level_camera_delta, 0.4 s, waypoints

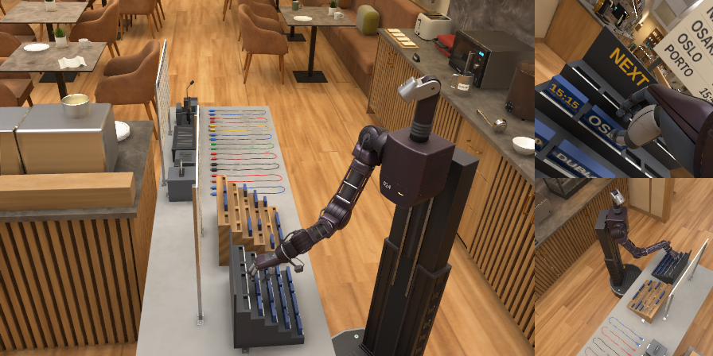R 18 1193 1216, -24 97 -1, -96 -24 -12, 20, tips 13 23 104, 20 56 105, 6 56 105, -9 34 55, -18 33 50. Base. Camera 1379, 2 54 84, 100 -4 0

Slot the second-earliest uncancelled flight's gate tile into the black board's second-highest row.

R515481571500500500501t500499501i500500500m500500500r500500500l500500499 B500500500
